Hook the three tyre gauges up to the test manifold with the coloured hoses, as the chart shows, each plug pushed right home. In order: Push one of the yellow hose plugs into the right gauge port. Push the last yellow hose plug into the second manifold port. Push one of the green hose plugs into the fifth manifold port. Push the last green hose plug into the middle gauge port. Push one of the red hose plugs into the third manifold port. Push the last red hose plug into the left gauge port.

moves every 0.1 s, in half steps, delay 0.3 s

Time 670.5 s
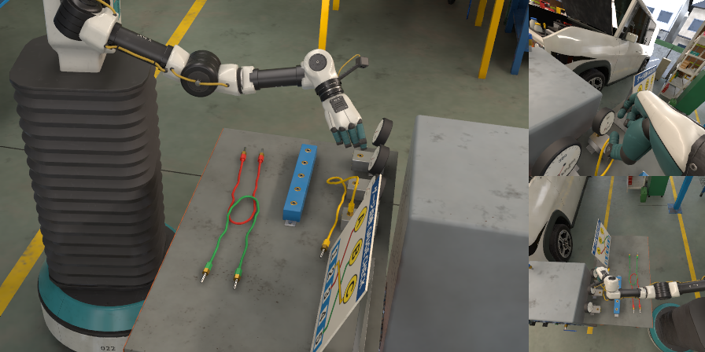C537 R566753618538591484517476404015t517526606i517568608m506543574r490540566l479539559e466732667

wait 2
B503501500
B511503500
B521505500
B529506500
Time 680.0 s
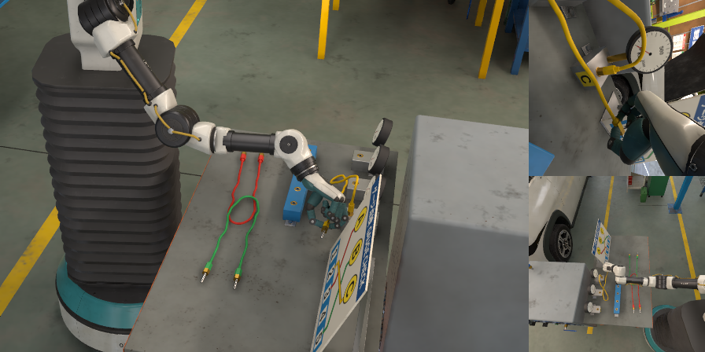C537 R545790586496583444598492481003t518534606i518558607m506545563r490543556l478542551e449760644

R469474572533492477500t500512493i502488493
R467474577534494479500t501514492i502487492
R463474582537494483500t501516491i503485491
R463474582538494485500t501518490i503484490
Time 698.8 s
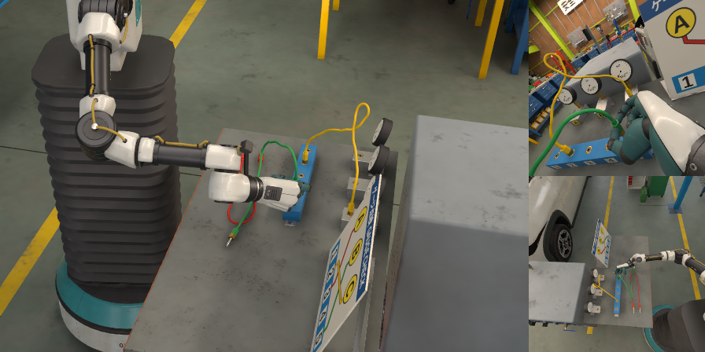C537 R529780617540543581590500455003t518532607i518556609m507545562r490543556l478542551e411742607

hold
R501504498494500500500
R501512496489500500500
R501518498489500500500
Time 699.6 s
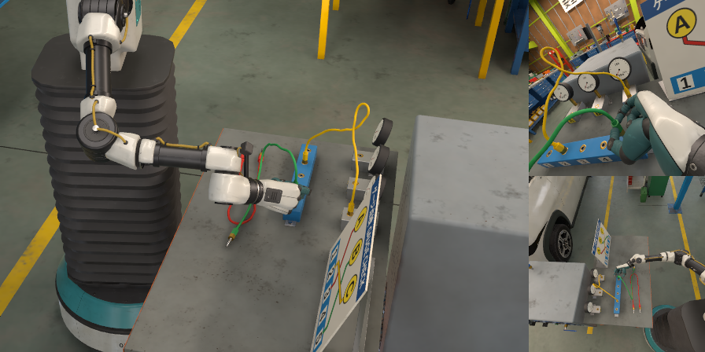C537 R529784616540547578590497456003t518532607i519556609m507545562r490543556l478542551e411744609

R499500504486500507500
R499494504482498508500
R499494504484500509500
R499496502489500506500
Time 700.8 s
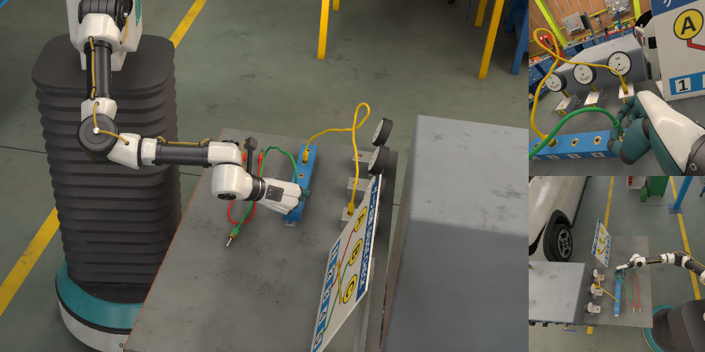C537 R529786616537558573590497456003t518532607i518556609m507545562r490543556l478542551e411745610

R499512504480500511500i503488493
R499514504478500513500t499508494i503486492
R499514504484500509500t499510493i504484490
R497516503t499512492i504482489
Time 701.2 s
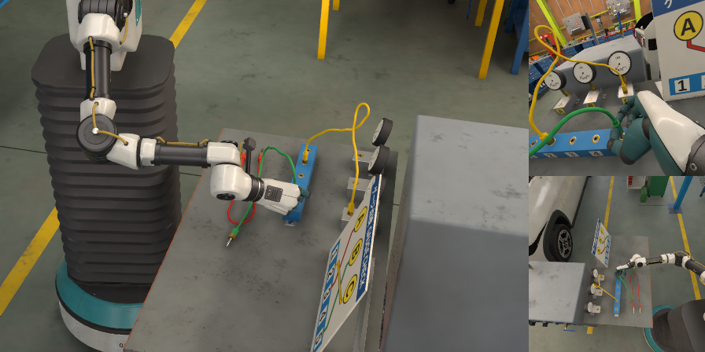C537 R528787616536563569590496457003t518532607i518556609m507545562r490543556l478542551e411747611

R496518500t498514490i504481487
R495522502t499516490i505479486
R495524502i504480486
R495526502t498515490
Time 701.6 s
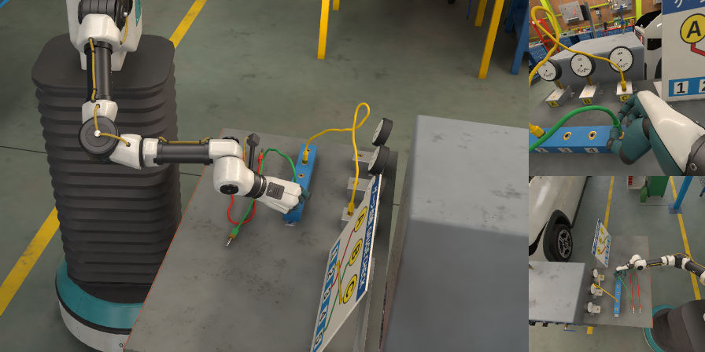C537 R528789616534569564590495457003t520533607i519556609m507545562r490543556l478542551e411749612

R493524501
R493522501
R493520501
Rt500516490
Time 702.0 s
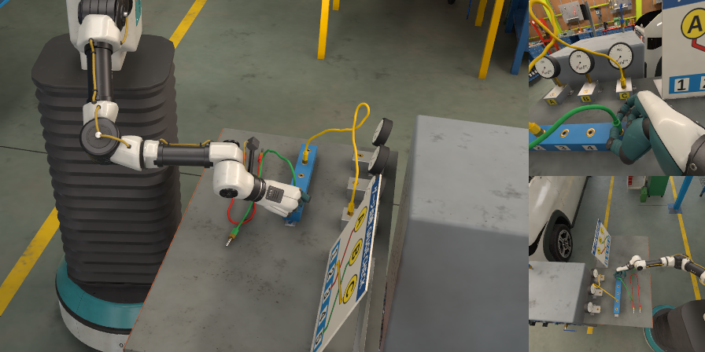C537 R528792616534569564590495457003t520533606i519557609m507545562r490543556l478542551e411750613

hold
hold
R497502503499500502500
R497490503500500500500t499512493i503484490
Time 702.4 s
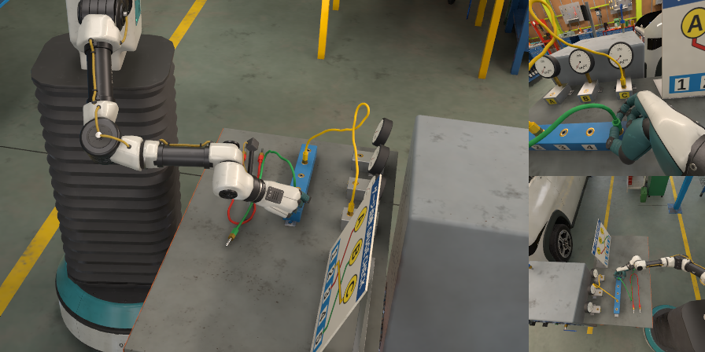C537 R528792616534569564590495457002t521533606i519557609m507545562r490543556l478542551e412750614

R499488504t500504498i501494497
Rt500499500i500501500
Rt501496500i501503499
Rt501494500i500505499
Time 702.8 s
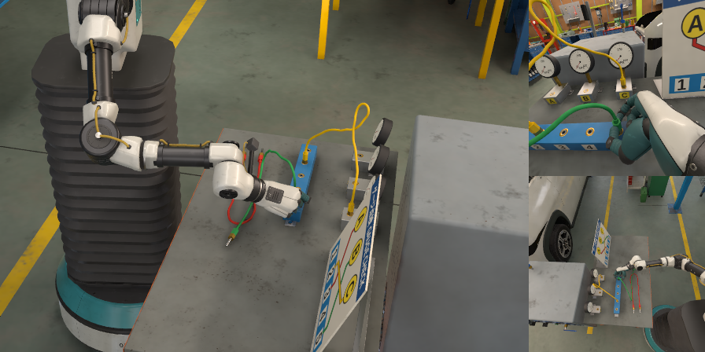C537 R528792616534569564590495457003t521533606i518557609m507545562r490543556l478542551e411750613

Rt498493500i499508498m500499505r500498504l500498503
Rt497498500m500499506l500499503
Rt497501500i499503499m500500506r500498507l501498506
R497496501t498499500i499503500m500500506l501499503
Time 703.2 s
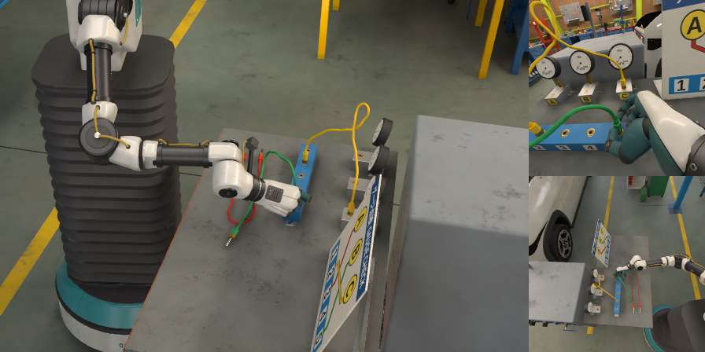C537 R528791616534569564590495457011t521527606i519563608m507545563r490542556l478542551e411750613

R493488495496502505500m500500505r500500504
R489478485494504510500m500499504r500500502l500500502
R480466470488504519500r500500502
R472458457483504527500r500500502
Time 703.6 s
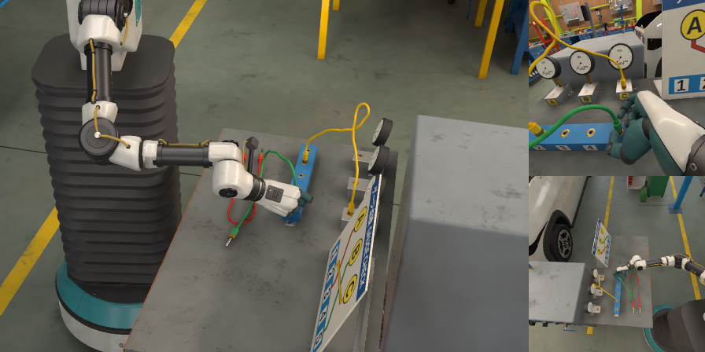C537 R528791615534570563590495457015t518526606i517568608m507544572r490540563l479540556e410749612

R466456445477504532500l500500502
R465460443474504533500
R465468447470502531500
R467474452467500528500l501499501
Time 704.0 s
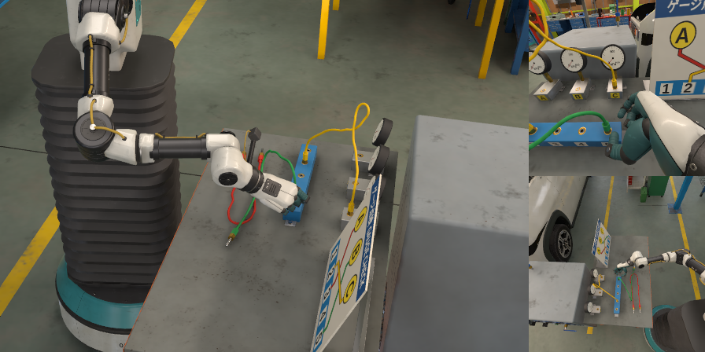C537 R523785607524580554589505454016t517525606i517568608m507543574r490541566l478540558e409739606

R468484461464498524500
R467490470462496524500
R466496478461496521500
R465498486461494521500
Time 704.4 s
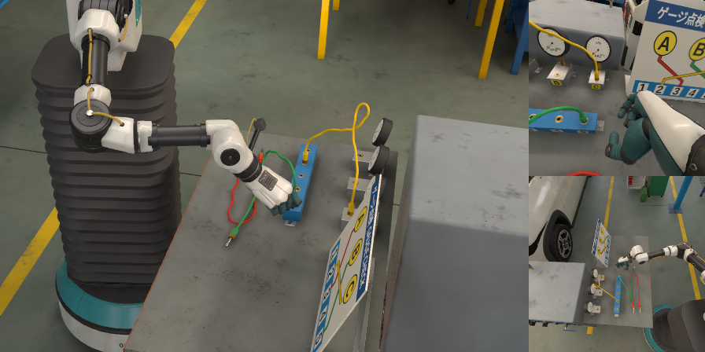C537 R516781596508593536587511452016t517525606i517568608m507543574r490541566l479539560e409730601

R462504493460494519500
R458508498461492517500
R456512502461492517500
R455516504461492517500
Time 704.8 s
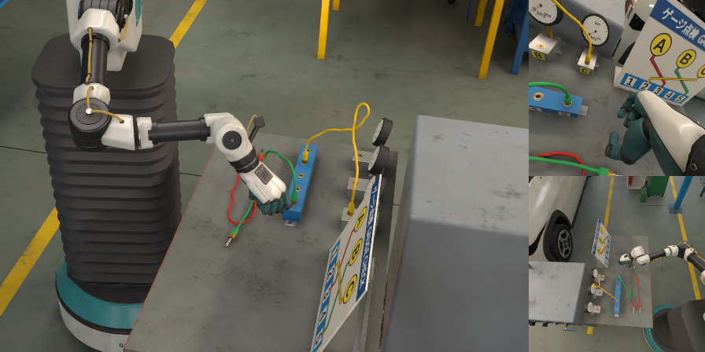C537 R509781591494599511587510452016t517525606i517568608m507543574r490541566l479539560e409731602

R456522508460490514500
R456524508460490514500
R458528509460488514500
R460530508461488512500
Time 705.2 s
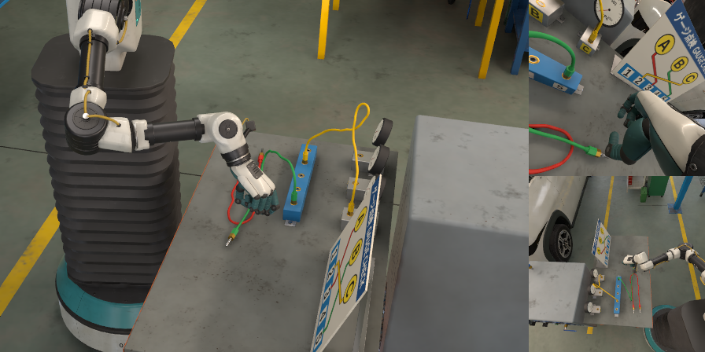C537 R500784590484597484589507454016t517525606i517568608m507543574r490541566l479539560e405736604

R467536508459488511500
R473536509460488510500
R484534509466490510500
R491528505471492508500
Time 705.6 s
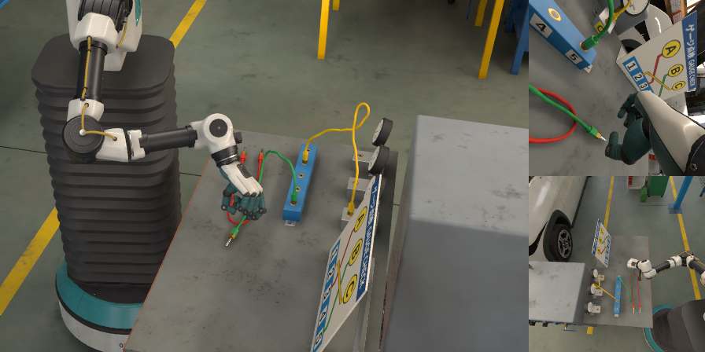C537 R492790590479588457592502460016t517525606i517568608m507543574r490541566l479539560e400751614

R499516504483494504500
hold
hold
hold
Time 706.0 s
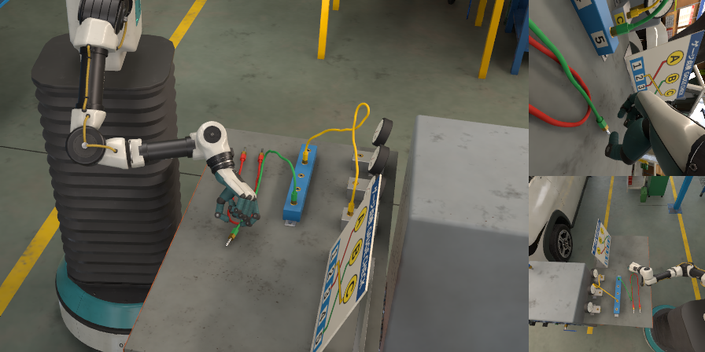C537 R490796591478577440594500465016t517525606i517568608m507543574r490540566l479539560e398764627

R502514501499500502500
R502530501
R502536501
R502530501
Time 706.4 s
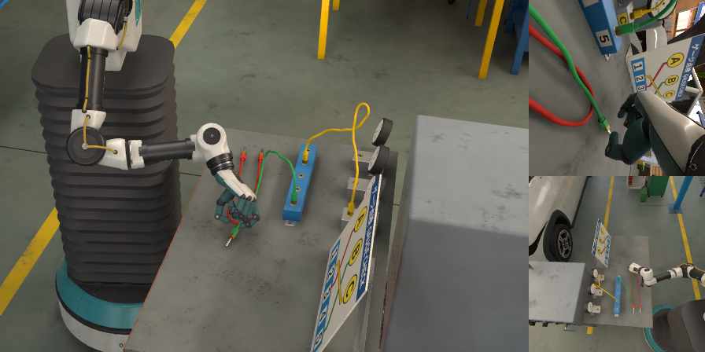C537 R490797591478577440594500466016t517525606i517568608m507543574r490541566l479539560e398764628

R501520503
R501514503
R499506502
hold
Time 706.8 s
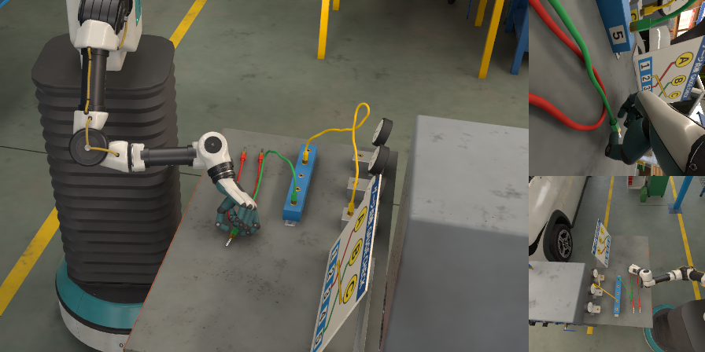C537 R490803590478576440594500466016t517525606i517568608m507543574r490541566l479539560e399767632

hold
Rt501505500i501495500
hold
hold
Ri500496500
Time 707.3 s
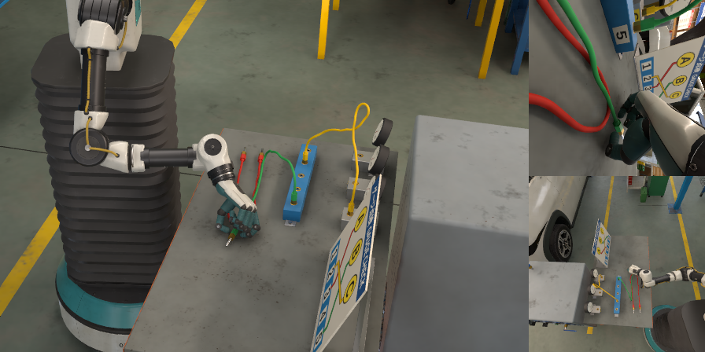C537 R490804590478576439594500466015t517525606i517568607m507543574r490541566l479539560e399767632

Ri500496501
Rt500501501i500496501
Rt500503501i500496501
Rt500504500i500495500
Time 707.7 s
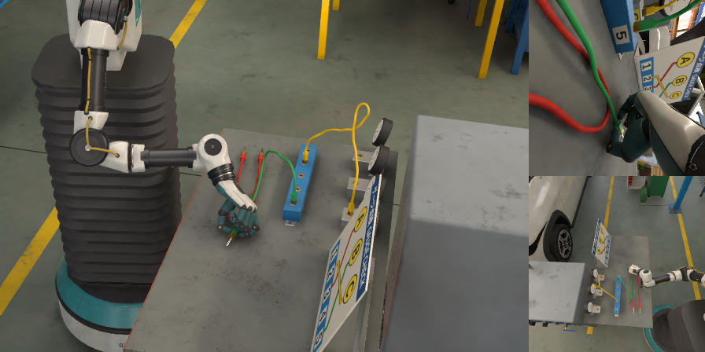C537 R490804590478576439594500466008t517530606i518563607m507543574r490540566l479539560e399767632

Ri501495500
Rt500499500i500499500
Rt501506497i501494497m500500499r500500499l500501498
R497504501t502513493i503488493m500500497r500500497l500500497
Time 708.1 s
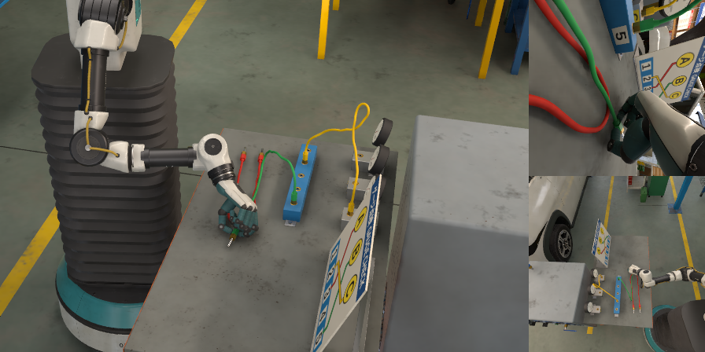C537 R490804591478576439594500466004t517533607i518560608m507543574r490541566l479539560e399767632

R497502501t503518490i504483490
R499494502m500500497r500500497l501500497
R499486504t502518490i502482490m500500497r500500497
R499468502m500500497l501501498
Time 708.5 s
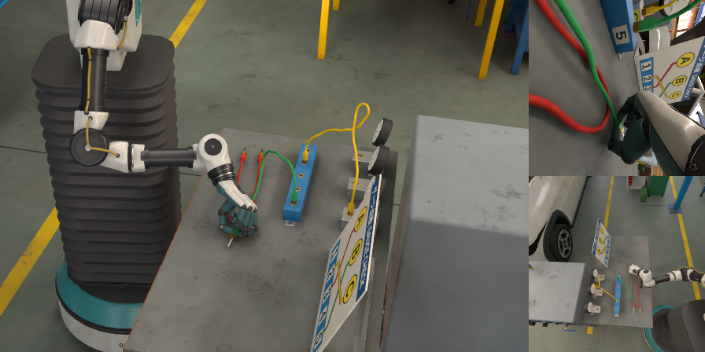C537 R490803590478576439594500466002t518534606i520559607m507543572r490540564l479539558e399767632

R499454502t501515491i503486492m500500497r500500497l500500498
R499444502t501510494i502490495m500500497l500500498
R499444502t500508495i501492495m500500497r500500497l500500498
R499462502m500500497r500501497l500501498
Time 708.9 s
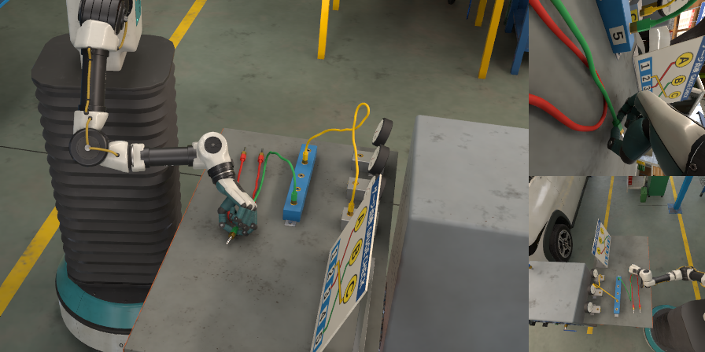C537 R490800590478577440594500466002t518534607i518558608m507543568r490540561l479540555e398765630

R501482503l500501498
hold
Rm500501499r499501499l500501499
hold
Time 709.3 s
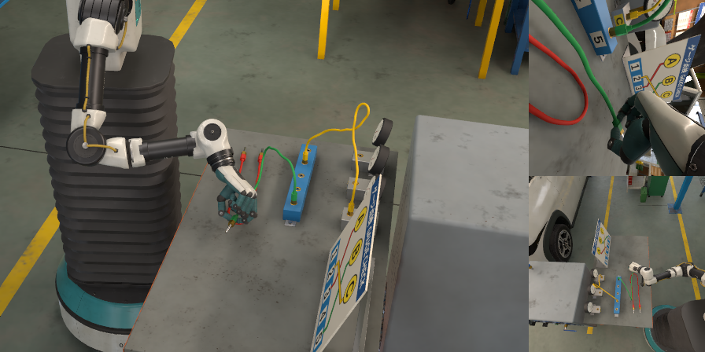C537 R490792590478577439594500466003t518533607i518558608m507543564r491541557l479540552e399762625

hold
Rm500501499r500502499l500501500
R502496501
hold
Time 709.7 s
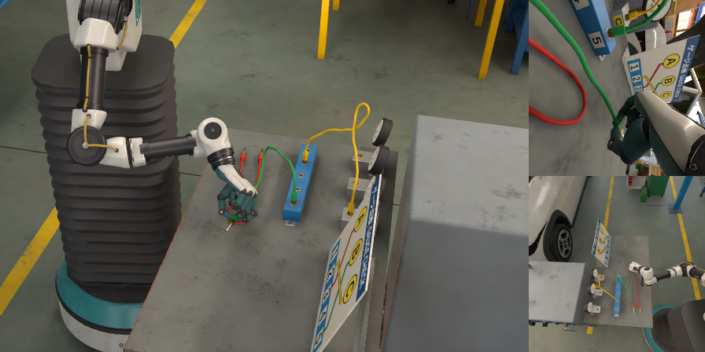C537 R490792591478576440594500466003t518533607i518558608m507544563r490542556l478541551e399762625

hold
hold
R501492503501504492500
R500486504505508483500
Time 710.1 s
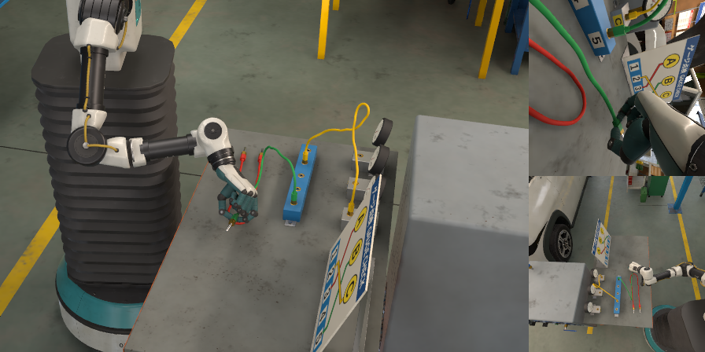C537 R490792590478576440594500466003t518533607i518558608m507545562r490543556l478542551e399762625

R501478509507510471500
R503474514510512465500
R507472520513514462500
R510472523515514463500
R511472526514514465500
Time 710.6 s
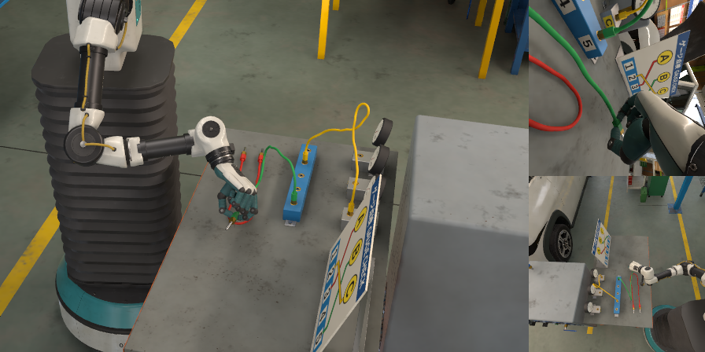C537 R491790591485581443591489461003t518533607i518558608m507545562r490543556l478542551e395758621

R512474529516514465500
R511474530516516465500
R513474531519516464500
R513474531520516467500
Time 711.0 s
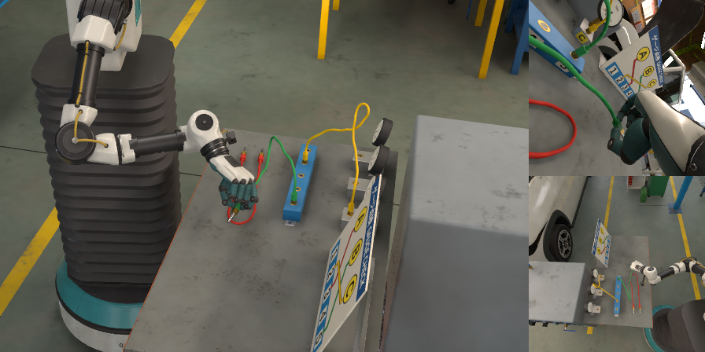C537 R493785596501588452582472451003t518533607i518558608m507545562r490543556l478542551e393756619

R513474531520514467500
R513474531520514467500
R511476532522514468500
R511476532523514468500
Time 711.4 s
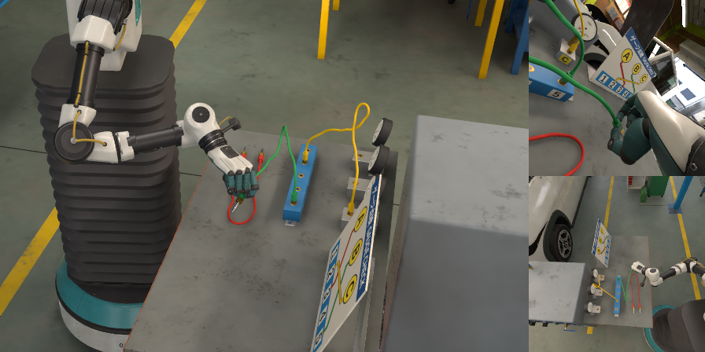C537 R496781602517591463569462438003t518533607i518558608m507545562r490543556l478542551e392757621

R511476532523514468500
R513476531525514469500
R513476531525514469500
R511476530525512469500
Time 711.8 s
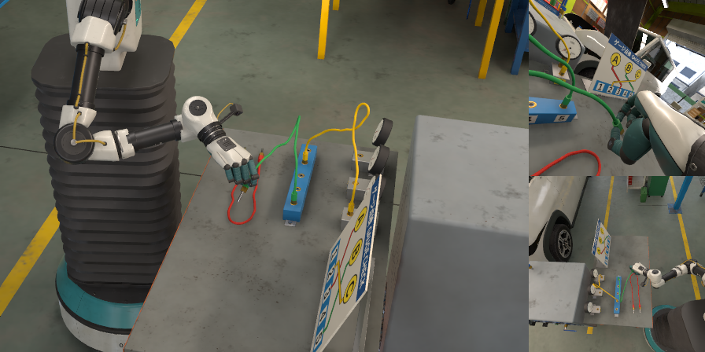C537 R499776608534590474554458427003t518533607i518558608m507545562r490543556l478542551e391760624

R511476532527512470500
R509478532528512473500
R511476530528512473500
R511478530528512473500
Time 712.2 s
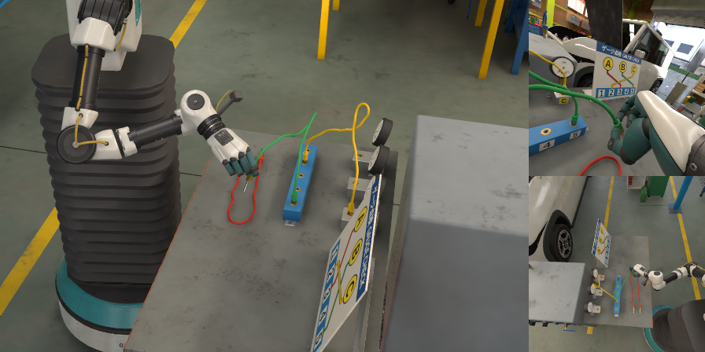C537 R502772614551585485538462416003t517533607i518558608m507545562r490543556l478542551e392763628

R511478530529512471500
R511480530529510471500
R514482529528510473500
R515484527530510473500
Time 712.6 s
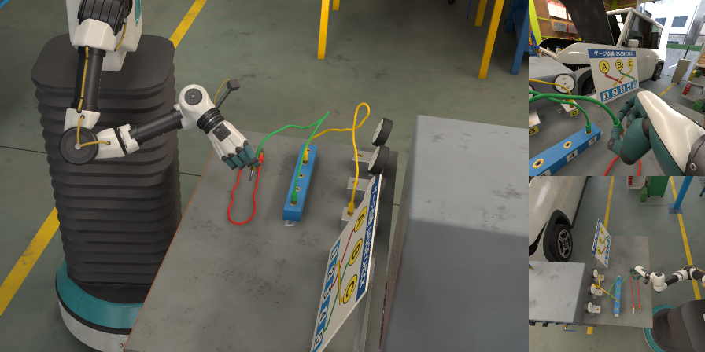C537 R504768620565576496525474407003t517533607i518558608m507545562r490543556l478542551e393767633

R515488527530510473500
R514490525527508476500
R511494520520506482500
R508494512513502490500
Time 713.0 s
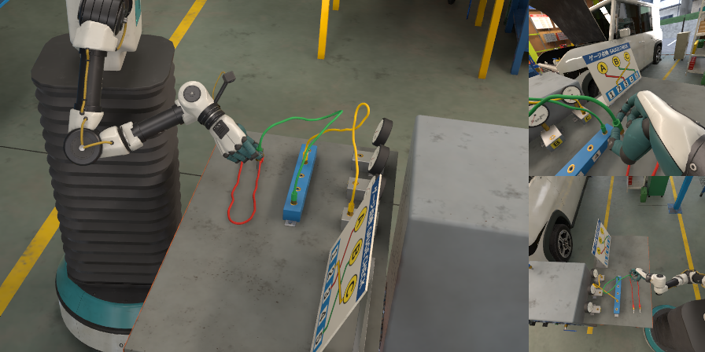C537 R507764625578563505514490402003t517533607i518558608m507545562r490543556l478542551e394771640

hold
hold
R499498502
hold
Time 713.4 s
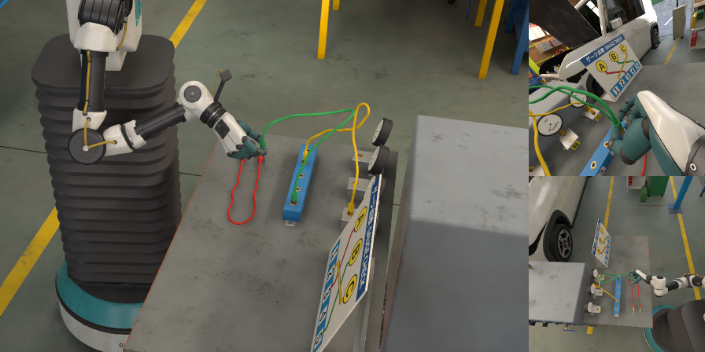C537 R509763628584553509510501401003t517533607i518558608m507545562r490543556l478542551e394773644

hold
hold
hold
hold
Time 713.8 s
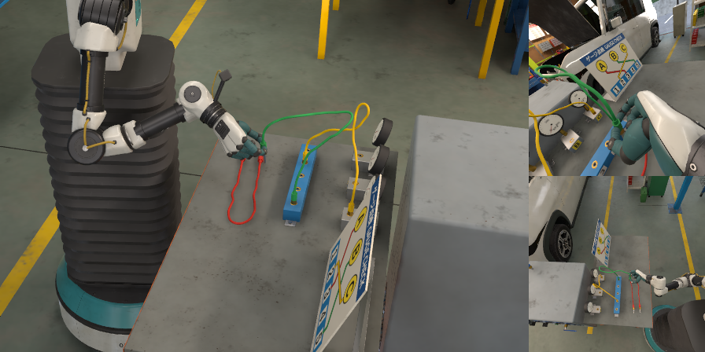C537 R509763628584553510511501401003t517533607i518558608m507545562r490543556l478542551e394773643

R525498512499498493500
R553500523498494484500
R586500532498488478500
R606502532499484476500t500509495i502491495
